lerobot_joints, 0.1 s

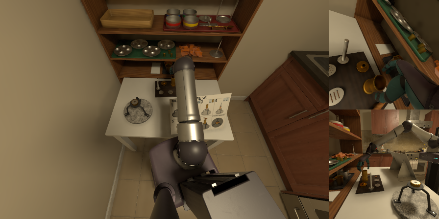R joints 14 69 -20 52 63 43 -76, 743 -199 126, 0 0 -100, 96 29 0, 67, tips 15 6 124, 24 87 125, 6 88 125, -10 40 66, -21 39 60. Torso joints 725. Base. Camera 8 132 835, 49 -16 -86, -31 -95 0
{"j1.pos": 14.2, "j2.pos": 69.4, "j3.pos": -20.2, "j4.pos": 52.3, "j5.pos": 63.1, "j6.pos": 43.0, "j7.pos": -75.5, "grip.pos": 69, "thumb_x.pos": 14.5, "thumb_y.pos": 5.9, "thumb_z.pos": 124.5, "index_x.pos": 24.0, "index_y.pos": 87.4, "index_z.pos": 125.5, "middle_x.pos": 5.8, "middle_y.pos": 87.5, "middle_z.pos": 125.4, "ring_x.pos": -9.8, "ring_y.pos": 39.9, "ring_z.pos": 65.9, "little_x.pos": -21.4, "little_y.pos": 38.8, "little_z.pos": 59.5, "t1.pos": 724.6, "forward.pos": 0.0, "left.pos": 0.0, "turn_left.pos": 0.0}

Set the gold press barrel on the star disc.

{"j1.pos": 14.9, "j2.pos": 71.9, "j3.pos": -18.9, "j4.pos": 51.5, "j5.pos": 63.9, "j6.pos": 41.2, "j7.pos": -77.2, "grip.pos": 69, "thumb_x.pos": 15.4, "thumb_y.pos": 5.4, "thumb_z.pos": 124.3, "index_x.pos": 24.2, "index_y.pos": 87.8, "index_z.pos": 125.7, "middle_x.pos": 5.8, "middle_y.pos": 87.3, "middle_z.pos": 125.3, "ring_x.pos": -9.9, "ring_y.pos": 40.1, "ring_z.pos": 65.2, "little_x.pos": -21.2, "little_y.pos": 38.8, "little_z.pos": 59.6, "t1.pos": 724.7, "forward.pos": 0.0, "left.pos": 0.0, "turn_left.pos": 0.0}
